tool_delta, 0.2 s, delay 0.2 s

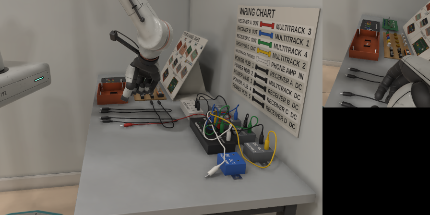R -125 328 988, -41 91 -3, 12 8 99, 4, tips 25 49 155, 25 85 156, 9 62 105, -14 57 94, -31 56 85. Base. Camera 422, 0 34 94, 100 0 0

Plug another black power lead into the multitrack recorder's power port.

R511519568488503486501t500500500i500500500m500500500r500500499l501500499 B500500500
